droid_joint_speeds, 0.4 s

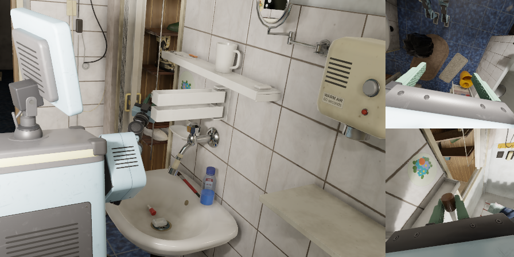R joints 54 11 32 83 85 6 -95, 586 -630 1289, 57 -62 54, 65 74 17, 25. L joints 163 38 -110 84 -44 115 -132, 351 251 1431, 0 0 -100, 0 100 0, 110. Torso joints 504. Camera -1028 158 1800, 79 -51 -34, -50 -86 11

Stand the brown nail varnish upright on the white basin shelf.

[0.86, -0.54, 0.96, 0.10, -1.42, -1.07, 0.10, 0.80, 0.01, -0.01, 0.00, 0.00, 0.00, 0.00, 0.01, 0.00, -0.001]
